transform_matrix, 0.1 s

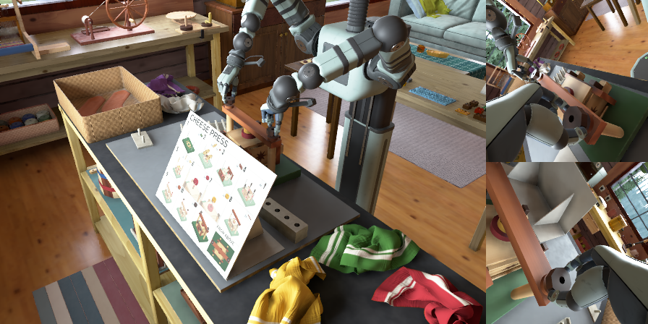R 497 -135 1037, 0 0 -100, 94 34 0, 19, tips 12 17 104, 13 61 105, 5 38 53, -9 35 47. L 496 136 1037, 1 -1 -100, 22 98 -1, 19, tips 14 -17 104, 12 -61 105, 5 -37 53, -9 -36 47. Base. Camera 1144 1017 1633, -44 -71 -55, -85 52 0
right matrix: -0.342 0.940 0.002 0.497 0.940 0.342 0.002 -0.135 0.001 0.002 -1.000 1.037; gripper: 0.019; thumb: 0.012 0.017 0.104; index: 0.013 0.061 0.105; middle: 0.005 0.038 0.053; ring: -0.009 0.035 0.047
left matrix: -0.976 0.220 0.010 0.496 0.219 0.976 -0.010 0.136 -0.012 -0.008 -1.000 1.037; gripper: 0.019; thumb: 0.014 -0.017 0.104; index: 0.012 -0.061 0.105; middle: 0.005 -0.037 0.053; ring: -0.009 -0.036 0.047
base: 0.000 0.000 0.000

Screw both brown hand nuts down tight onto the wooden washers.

right matrix: 0.148 0.989 0.001 0.497 0.989 -0.148 0.001 -0.134 0.001 0.001 -1.000 1.037; gripper: 0.004; thumb: 0.015 0.040 0.098; index: 0.016 0.038 0.098; ring: -0.008 0.035 0.047
left matrix: -0.753 0.658 0.006 0.496 0.658 0.753 -0.002 0.137 -0.005 0.002 -1.000 1.036; gripper: 0.004; thumb: 0.014 -0.040 0.097; index: 0.016 -0.038 0.098; ring: -0.009 -0.036 0.046
